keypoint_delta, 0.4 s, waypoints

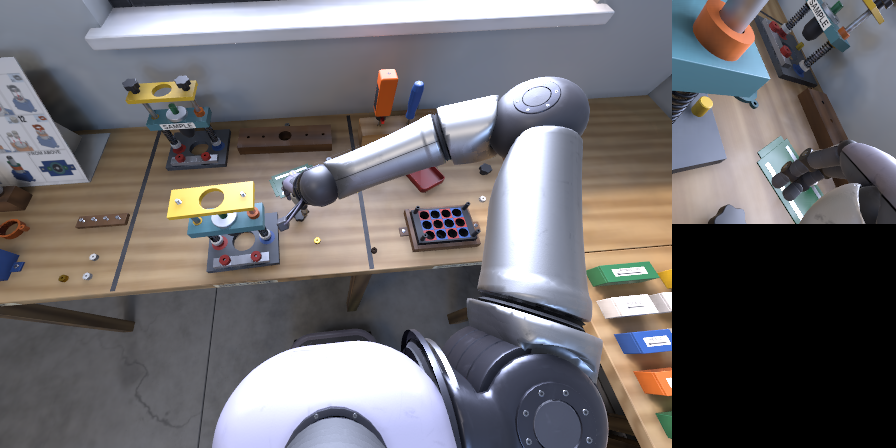R -92 542 331, 0 100 0, -58 0 82, 48, tips 13 9 104, 20 69 106, 5 69 105, -8 34 56. Base. Head -6 63. Camera 616, 0 89 45, 100 0 0

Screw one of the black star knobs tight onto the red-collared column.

R498550501503500495498500503t500500500i500500500m500500500r500500500 B500500500 E500499
